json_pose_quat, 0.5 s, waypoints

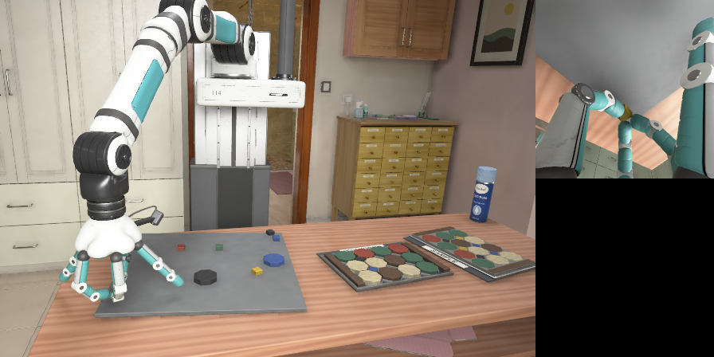R 698 -233 27, 0 0 -100, 99 -17 0, 15, tips 0 -15 133, 108 -35 134, 9 12 133, -9 13 133, -107 -35 135. Base. Camera 1347 -52 412, -96 13 -26, 13 99 4
{"arm": {"position": [0.698, -0.233, 0.027], "rotation": [0.001, -0.765, -0.644, -0.002], "gripper": 0.015, "thumb": [0.000, -0.015, 0.133], "index": [0.108, -0.035, 0.134], "middle": [0.009, 0.012, 0.133], "ring": [-0.009, 0.013, 0.133], "little": [-0.107, -0.035, 0.135]}, "base": [0.000, 0.000, 0.000]}

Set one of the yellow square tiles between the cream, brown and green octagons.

{"arm": {"position": [0.682, -0.137, 0.050], "rotation": [0.002, -0.785, -0.620, 0.003], "gripper": 0.011, "thumb": [0.000, -0.014, 0.131], "index": [0.107, -0.035, 0.134], "middle": [0.008, 0.011, 0.132], "ring": [-0.008, 0.012, 0.132], "little": [-0.106, -0.035, 0.135]}}
